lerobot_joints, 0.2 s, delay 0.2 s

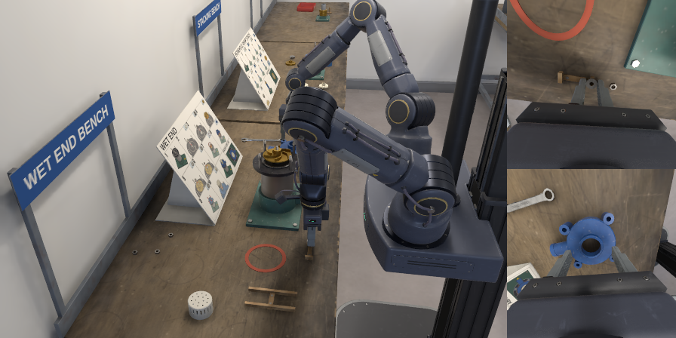R joints 41 33 18 101 -40 46 -83, 423 -407 80, 0 0 -100, -99 10 0, 76. L joints 2 51 22 128 -79 37 -84, 322 90 22, 0 0 -100, 9 -100 0, 21. Torso joints 527. Base. Camera 269 1134 888, 17 -84 -52, -98 -18 -3
{"right_j1.pos": 41.3, "right_j2.pos": 32.9, "right_j3.pos": 18.0, "right_j4.pos": 100.7, "right_j5.pos": -40.0, "right_j6.pos": 45.5, "right_j7.pos": -83.0, "right_grip.pos": 69, "left_j1.pos": 2.0, "left_j2.pos": 51.3, "left_j3.pos": 22.4, "left_j4.pos": 127.7, "left_j5.pos": -79.0, "left_j6.pos": 37.3, "left_j7.pos": -83.6, "left_grip.pos": 19, "t1.pos": 527.0, "forward.pos": 0.0, "left.pos": 0.0, "turn_left.pos": 0.0}

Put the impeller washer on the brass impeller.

{"right_j1.pos": 41.3, "right_j2.pos": 32.9, "right_j3.pos": 18.0, "right_j4.pos": 100.7, "right_j5.pos": -40.0, "right_j6.pos": 45.5, "right_j7.pos": -82.9, "right_grip.pos": 69, "left_j1.pos": 3.6, "left_j2.pos": 42.4, "left_j3.pos": 30.6, "left_j4.pos": 126.3, "left_j5.pos": -63.3, "left_j6.pos": 44.7, "left_j7.pos": -95.7, "left_grip.pos": 17, "t1.pos": 527.1, "forward.pos": 0.1, "left.pos": -0.1, "turn_left.pos": 0.0}
